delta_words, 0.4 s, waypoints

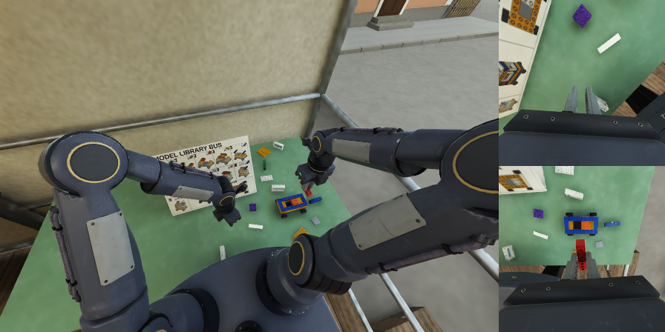R 209 552 341, 0 100 0, 94 0 34, 15. L -84 682 268, -1 100 0, 66 0 -75, 14. Base. Camera 804, 0 79 62, 100 0 0

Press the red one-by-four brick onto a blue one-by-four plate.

R left 1 tipaway 0 close 15 L left 1 tipaway 0 B465452471
